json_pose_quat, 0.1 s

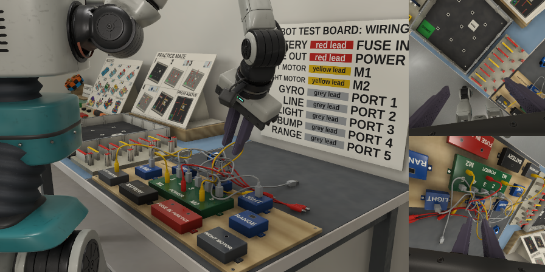R 97 -473 138, 55 18 -82, 53 69 50, 21. L 439 -43 330, 0 0 -100, 0 -100 0, 128. Base. Camera -709 -447 364, 97 4 -25, 4 -100 0
{"right": {"position": [0.097, -0.473, 0.138], "rotation": [0.233, 0.347, 0.888, 0.192], "gripper": 0.021}, "left": {"position": [0.439, -0.043, 0.330], "rotation": [0.000, 1.000, 0.001, 0.001], "gripper": 0.128}, "base": [0.000, 0.000, 0.000]}

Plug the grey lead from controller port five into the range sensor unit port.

{"right": {"position": [0.110, -0.493, 0.138], "rotation": [0.222, 0.529, 0.795, 0.197]}, "left": {"rotation": [0.000, 1.000, 0.001, 0.000]}}
